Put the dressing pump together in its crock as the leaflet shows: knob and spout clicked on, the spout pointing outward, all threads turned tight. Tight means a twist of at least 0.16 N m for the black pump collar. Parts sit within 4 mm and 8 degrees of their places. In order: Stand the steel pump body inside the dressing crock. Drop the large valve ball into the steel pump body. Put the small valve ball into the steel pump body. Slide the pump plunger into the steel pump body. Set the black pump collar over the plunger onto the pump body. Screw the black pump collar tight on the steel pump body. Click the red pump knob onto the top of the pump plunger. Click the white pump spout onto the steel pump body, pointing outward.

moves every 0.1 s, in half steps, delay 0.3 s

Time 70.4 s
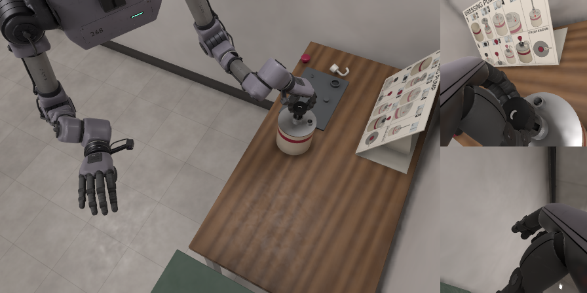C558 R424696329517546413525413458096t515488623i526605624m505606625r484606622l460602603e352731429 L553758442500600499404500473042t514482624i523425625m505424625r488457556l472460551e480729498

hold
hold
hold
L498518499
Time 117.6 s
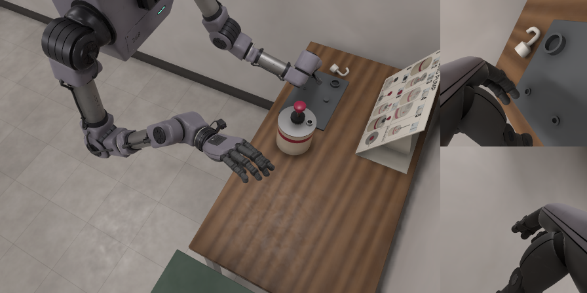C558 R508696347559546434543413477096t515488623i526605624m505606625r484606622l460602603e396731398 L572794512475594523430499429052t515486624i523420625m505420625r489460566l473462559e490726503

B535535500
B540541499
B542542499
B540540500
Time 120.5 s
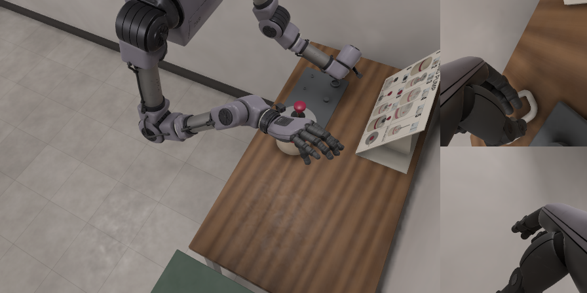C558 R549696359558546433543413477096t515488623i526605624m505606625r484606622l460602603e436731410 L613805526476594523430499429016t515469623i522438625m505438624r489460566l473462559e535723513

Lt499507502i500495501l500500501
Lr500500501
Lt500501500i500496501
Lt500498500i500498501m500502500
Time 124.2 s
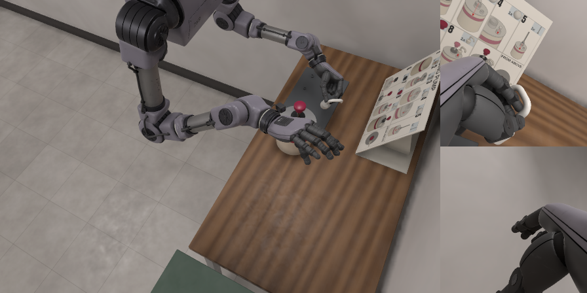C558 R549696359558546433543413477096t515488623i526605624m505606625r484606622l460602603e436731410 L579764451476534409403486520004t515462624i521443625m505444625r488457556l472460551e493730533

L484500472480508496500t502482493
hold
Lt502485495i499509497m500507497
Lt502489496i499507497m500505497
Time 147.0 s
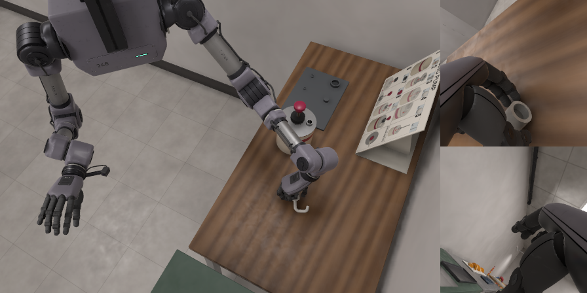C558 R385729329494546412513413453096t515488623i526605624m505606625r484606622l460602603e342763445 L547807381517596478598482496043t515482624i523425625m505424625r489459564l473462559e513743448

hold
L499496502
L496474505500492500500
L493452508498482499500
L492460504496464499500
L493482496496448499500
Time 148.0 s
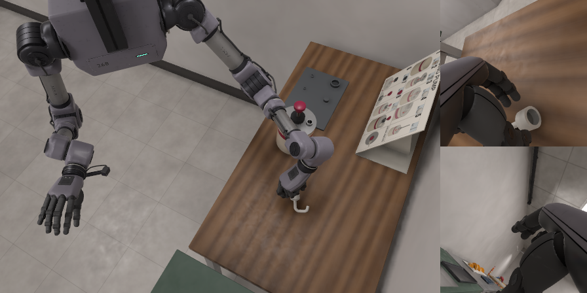C558 R385729329494546412513413453096t515488623i526605624m505606625r484606622l460602603e342763445 L546799382525595484593481531043t515482624i523425625m505424625r489460566l473462559e515745462

L497498491492440498500
L497498491494440498500
L499496489495440496500
L500496487493440496500
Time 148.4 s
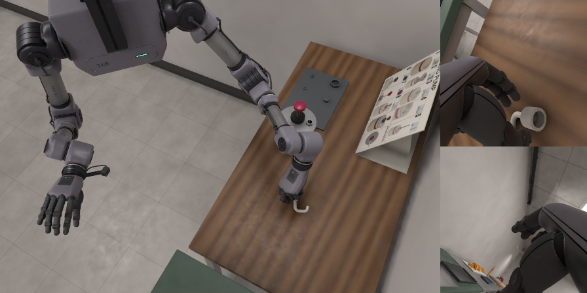C558 R385729329494546412513413453096t515488623i526605624m505606625r484606622l460602603e342763445 L545798380532594493569482570043t515482624i523425625m505424625r489460566l473462559e512749469

L497496489493440496500
L499498489495438496500
L500498487495438496500
L500496487495440496500
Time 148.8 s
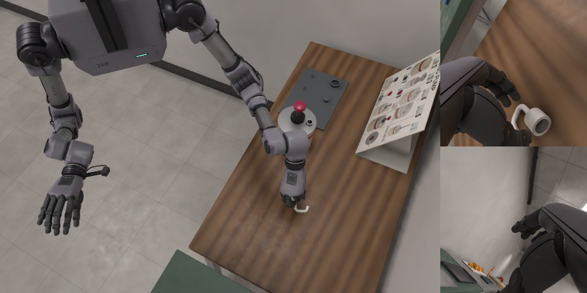C558 R385729329493546412513413453096t515488623i526605624m505606625r484606622l460602603e342763445 L545797378535594504532484593043t515482624i523425625m505424625r489460566l473462559e504754470

L499496489495438496500
L501498490495440496500
L502498488495438496500
L502496488497438497500
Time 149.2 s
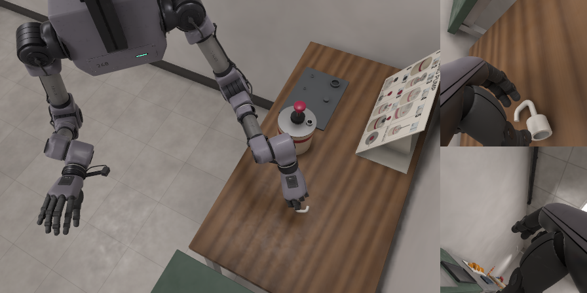C558 R385729329493546412513413453096t515488623i526605624m505606625r484606622l460602603e342763445 L545796376532594515488488599043t515482624i523425625m505424625r489460566l473462559e494757464

L500496487497438497500
L501496490497440497500
L501496490497438497500
L503496490497440497500
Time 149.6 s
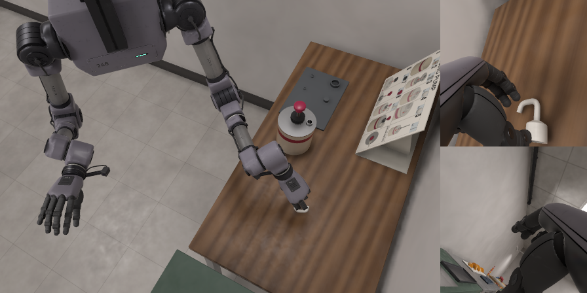C558 R385729329493546412513413453096t515488623i526605624m505606625r484606622l460602603e342763445 L545796374524594524446492584043t515482624i523425625m505424625r489460566l473462559e486758455

L501496490495440496500
L501496490495438496500
L501496490497438497500
L503496490497442497500
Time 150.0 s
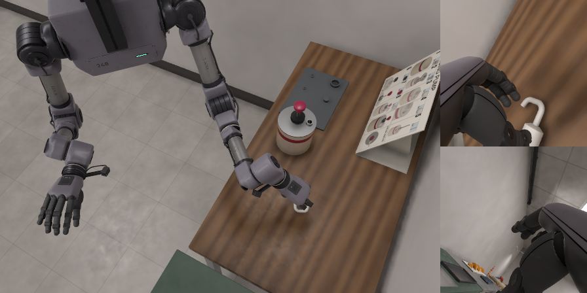C558 R385729329493546412513413453096t515488623i526605624m505606625r484606622l460602603e342763445 L545795372514595529415496553043t515482624i523425625m505424625r489460566l473462559e483755444

L502496494497452497500
L501498496499464497500
L501500498498480499500
hold
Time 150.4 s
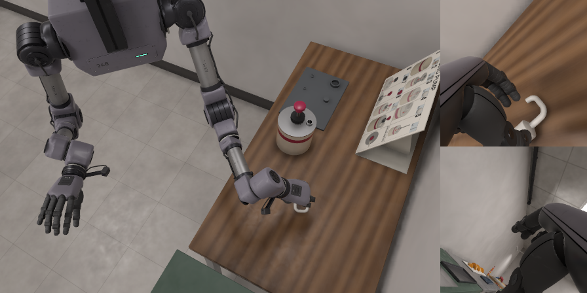C558 R385728329493546412513413453096t515488623i526605624m505606625r484606622l460602603e342763445 L545794370503596529401499513043t515482624i523425625m505424625r489460566l473462559e483750433

L500500500500498500500
hold
hold
L502514501t500498500i500502500m500501500
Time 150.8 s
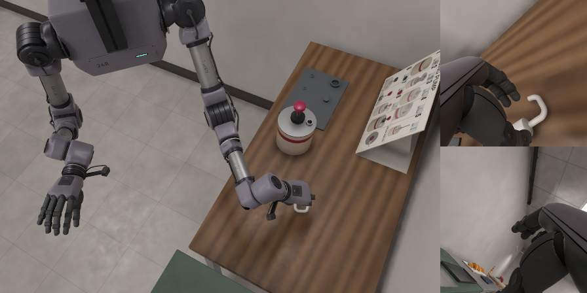C558 R385729329494546412513413453096t515488623i526605624m505606625r484606622l460602603e342763445 L545794370501596529400500504043t515482624i523425625m505424625r489460566l473462559e483748430

L505530504t500495500i500505500m500505500
L507540504t500495500m500508500
L505540504t500495500i500505500m500504500
L503536505t500496500i500505500m500504500
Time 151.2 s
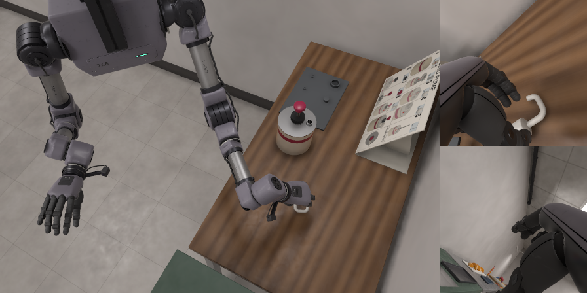C558 R385729329494546412513413453096t515488623i526605624m505606625r484606622l460602603e342763445 L546797370501596529400500504039t515480625i523427625m505426625r489460566l473462559e484748430

L501532509t500496500i500505500m500504500
L501530509t500499500i500501500m500500501
L500528508t500494498i500503499m500502499r500500499l500500499
L499516504500500500500t500499500i500501500m500501500r500501500l500501500
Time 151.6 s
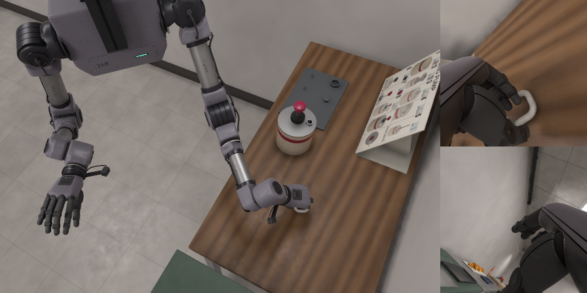C558 R385729329493546412513413453096t515488623i526605624m505606625r484606622l460602603e342763445 L546805371501596529400500504027t515475625i522433625m505433625r489460566l473462559e484748431

L499506502t500497500i500502500r500501500
Lt500493498i500504499m500504499r500500498l500500499
Lt501485496i499507498m500508498r500500497l500500497
Lt500501500i500501500m500501500r500499501l500500501
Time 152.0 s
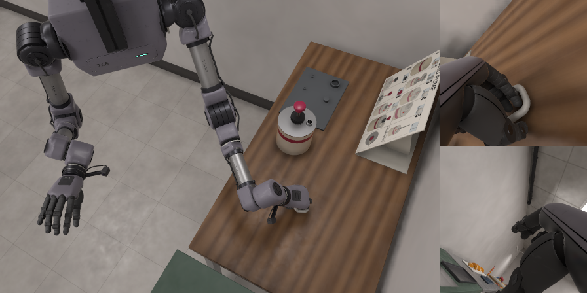C558 R385729329494546412513413453096t515488623i526605624m505606625r484606622l460602603e342763445 L547808372501596529400500503022t515472624i522435625m505434625r489461566l473463559e484748431

L498502499t499503502i500501501m500501501r500500502l500500502
L499504502t499509502i500496501m500502501
hold
Lm500504500
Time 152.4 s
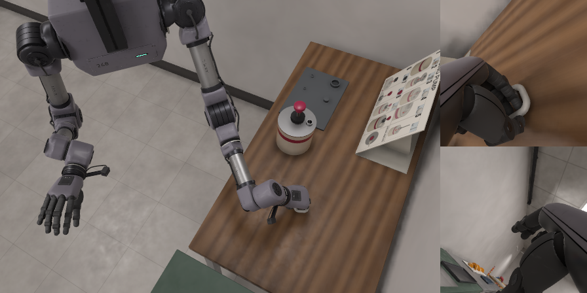C558 R385729329494546412513413453096t515488623i526605624m505606625r484606622l460602603e342763445 L546808372501596529400500504014t515467623i522439624m505438625r489460566l473463559e484748431

Lt500499500i500497501m500499500
Lt501488497i500502500m500503498r500500499l500500498
Lt502477493i499507498m500508496r500500497l500500497
Lt503474490i499510497m500511495
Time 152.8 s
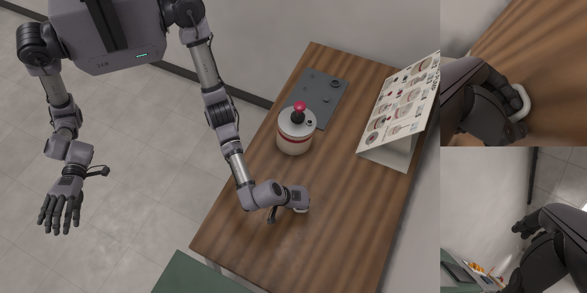C558 R385729329494546412513413453096t515488623i526605624m505606625r484606622l460602603e342763445 L546809372501596529400500504016t515472624i522439624m505441625r489460566l473463560e484748431

L497504501t502480492m500510495r500500497l500500497
Li499511496m500511495r500500497
Li499512496m500512495l500500498
Lt502480492r500500497l500500498
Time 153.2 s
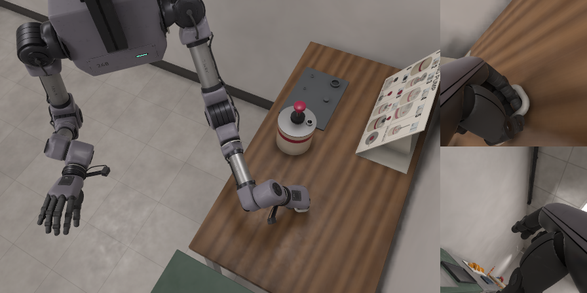C558 R385729329494546412513413453096t515488623i526605624m505606625r484606622l460602603e342763445 L547809372501596529400500504005t515461622i522440624m505443624r489460563l473463557e484748431

L497500501r500499497l500499498
L496476501497502503500
L494446498491504508500t502483493i499510497m500510495r500499498l500499498
L492422493476510516500t501487495i499507497m500508496r500499498
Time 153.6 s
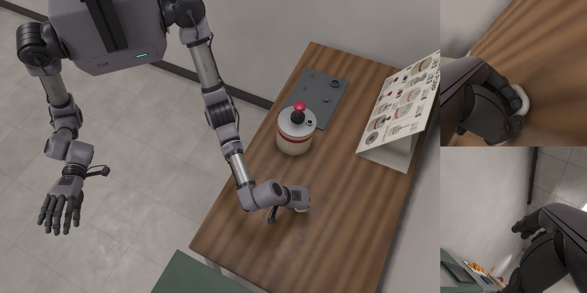C558 R385729329494546412513413453096t515488623i526605624m505606625r484606622l460602603e342763445 L547808372501596529400500504004t515462622i522441624m505444624r489460559l473462554e484748431

L487412488463518524500t502485494i499509497m500509496l500499498
L483406488458522529500t502482493i499510496m500510495r500499499
L481404486455522530500t503479491i499511496m500512494r500498499l500499499
L482402484454522532500
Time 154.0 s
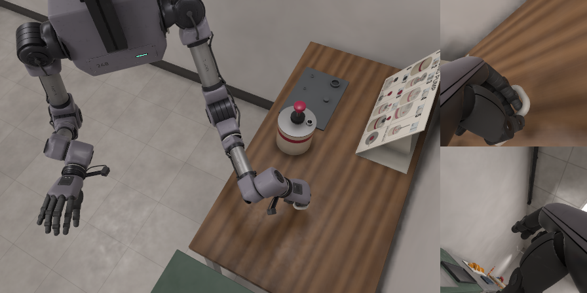C558 R385728329494546412513413453096t515488623i526605624m505606625r484606622l460602603e342763445 L544794370492599513401490512005t515462623i521441624m505444624r488458557l473461552e486752439

L480402483453522531500t503478491i499513496m500513494l500499500
L481406486455522530500t502478491
L481408486455522530500
L485422487463520526500
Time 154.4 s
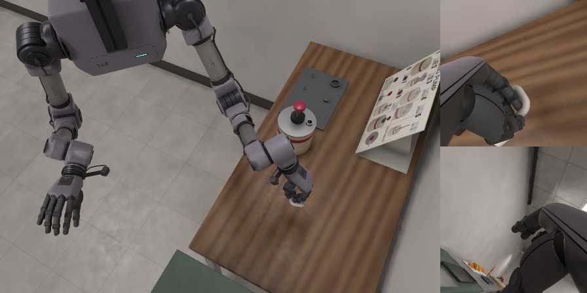C558 R385729329494546412513413453096t515488623i526605624m505606625r484606622l460602603e342763445 L539774366471594484408477533004t515462623i521442625m505444624r488457556l472460551e497753452

L488442490472514523500
L494468494483508514500
hold
L501498498t502480492i499510495m500511494
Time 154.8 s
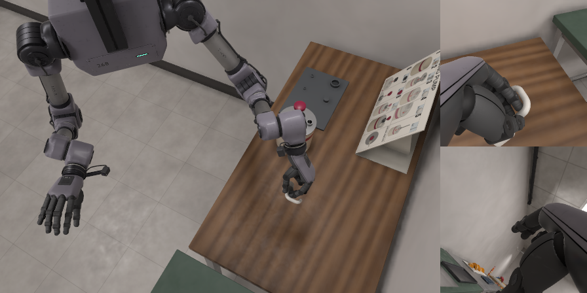C558 R385729329494546412513413453096t515488623i526605624m505606625r484606622l460602603e342763445 L535757363452581467419473551004t515462623i521442625m505444625r488457556l472460551e513747463

Lt502485495i499508497m500509496
B500500501
B500500506
L500500500 B500500516
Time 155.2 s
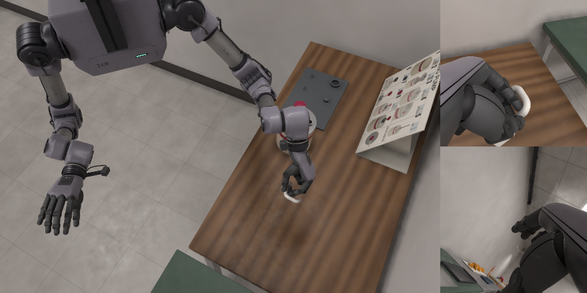C558 R385729329494546412513413453096t515488623i526605624m505606625r484606622l460602603e342763445 L534756363449579465420473554005t515463623i521442625m505444625r488457556l472460551e515746465

B500500528
B500500539
B500500550
B500500559
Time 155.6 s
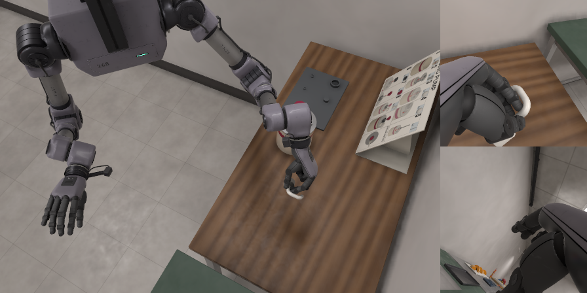C558 R391729328497546411515413454096t515488623i526605624m505606625r484606622l460602603e343763442 L539756368451579462418473550005t515463624i521442625m505445625r488457556l472460551e515746470

B500500566
B500500572
B500500577
B500500580
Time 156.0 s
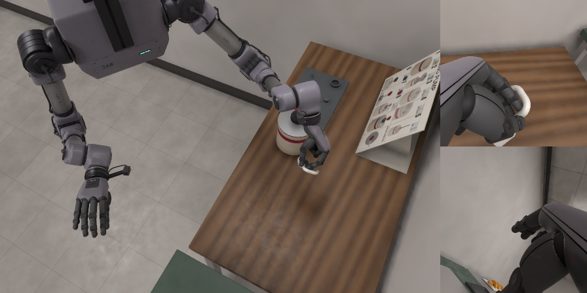C558 R415729327512546412523413457096t515488623i526605624m505606625r484606622l460602603e349763432 L554756392458579455411473536005t515463624i521442625m505445625r488457556l472460551e514746488

B500500581
B500500579
Lt501483493m500509495 B500500576
B500500571
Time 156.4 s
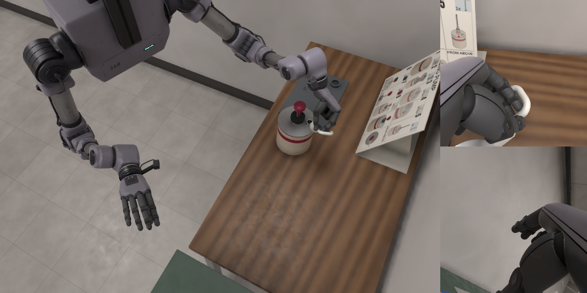C558 R448729333532546417532413463096t515488623i526605624m505606625r484606622l460602603e360763420 L569756428470579446405473514005t515463624i521442625m505445625r488457556l472460551e507746512

Lt501484494 B500500567
Lt502483493 B500500557
Lt502485494 B500500550
Lt502483493 B500500539
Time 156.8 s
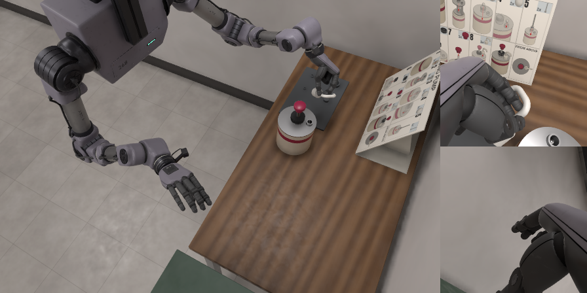C558 R476729345549546426539413471096t515488623i526605624m505606625r484606622l460602603e372763411 L574756463482579441404473493005t515463623i521442625m505444625r488457556l472460551e496746533

Lt501484494 B500500529
Lt501483493 B500500516
Lt501485494
hold
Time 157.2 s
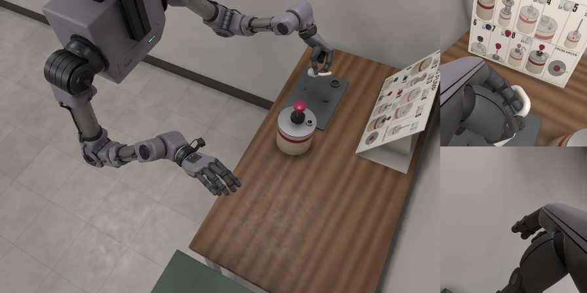C558 R491729354557546433542413476096t515488623i526605624m505606625r484606622l460602603e380763407 L574756484489579439406473482005t515463623i521442625m505445625r488457556l472460551e488746543

hold
hold
hold
L498502480488504498500
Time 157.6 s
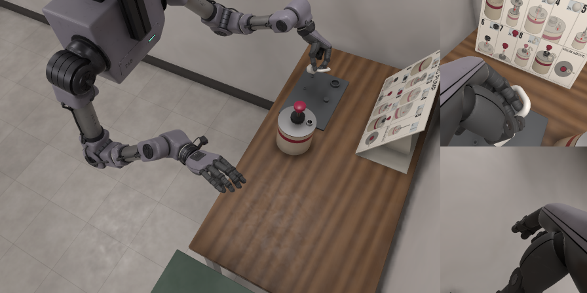C558 R492729355558546433543413476096t515488623i526605624m505606625r484606622l460602603e380763407 L574756485490579439406473481005t515463623i521442625m505445625r488457556l472460551e487746544

L497506457475510494500
L494512437463516491500t502483493
L495516423455518490500t502480492i499509496m500510494
L495514417451520489500t503478491i499511496m500512494
L495514417451520489500t503477490i499511495m500512493
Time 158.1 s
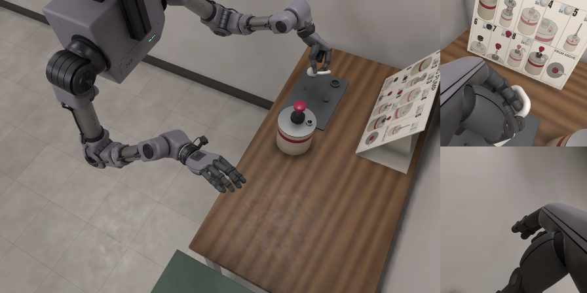C558 R492729355558546433543413477096t515488623i526605624m505606625r484606622l460602603e380763407 L573756479488571431404473489005t515463623i521442625m505445625r488457556l472460551e485748543

L495514417449520488500t503476489i499512495m500513493
L496514417449518488500t503476490i499513495
L497516415450518491500
L497516415450518491500
